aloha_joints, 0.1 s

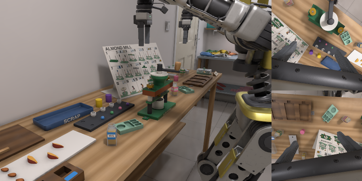R joints 67 90 -37 120 -75 115 -146, 295 -393 1106, 0 0 -100, 0 100 0, 110. L joints 115 11 -96 77 -65 94 -113, 451 3 1123, -1 -1 -100, -2 100 -1, 108. Torso joints 425. Base. Camera 231 891 1193, 27 -91 -31, -96 -28 0
[2.003, 0.189, -1.674, 1.340, -1.137, 1.649, -1.974, 0.98, 1.163, 1.565, -0.652, 2.091, -1.301, 2.009, -2.556, 1.00, 0.425, 0.000, 0.000, 0.000]

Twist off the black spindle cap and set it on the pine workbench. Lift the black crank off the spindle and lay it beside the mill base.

[1.983, 0.259, -1.664, 1.385, -1.059, 1.657, -1.845, 0.65, 1.163, 1.564, -0.651, 2.091, -1.301, 2.009, -2.555, 1.00, 0.425, 0.000, 0.000, 0.000]
